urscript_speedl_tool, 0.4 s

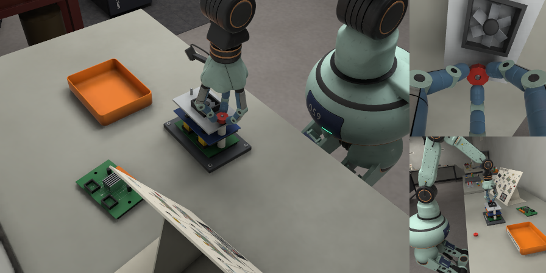R 36 613 687, -1 100 0, 95 1 33, 23, tips 0 -20 146, 18 9 146, -17 9 146. Base. Camera 732, 0 70 71, 100 0 0

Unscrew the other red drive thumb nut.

speedl(in_tool([0.000, -0.002, -0.011, 0.00, 0.01, 0.87]), a=5)
rq_move(201)
set_thumb([0.000, -0.013, 0.003])
set_index([0.014, 0.009, 0.002])
set_middle([-0.016, 0.008, 0.003])
set_base([0.000, 0.000, 0.000])
